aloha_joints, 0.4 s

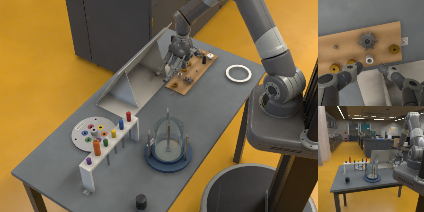R joints 42 39 3 103 -11 44 -107, 490 -333 70, 2 4 -100, 57 82 5, 30, tips 0 -29 176, 30 124 157, 0 25 178, -30 120 161. Torso joints 750. Base. Camera 291 1197 1431, 13 -67 -73, -98 -19 0
[0.728, 0.676, 0.056, 1.805, -0.184, 0.775, -1.859, 0.20, 0.000, -0.029, 0.176, 0.030, 0.124, 0.157, 0.000, 0.025, 0.178, -0.030, 0.120, 0.161, 0.750, 0.000, 0.000, 0.000]

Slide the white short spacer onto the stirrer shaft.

[0.730, 0.711, 0.058, 1.808, -0.174, 0.731, -1.847, 0.20, 0.000, -0.028, 0.176, 0.030, 0.125, 0.157, 0.000, 0.026, 0.178, -0.030, 0.125, 0.157, 0.750, 0.000, 0.000, 0.000]
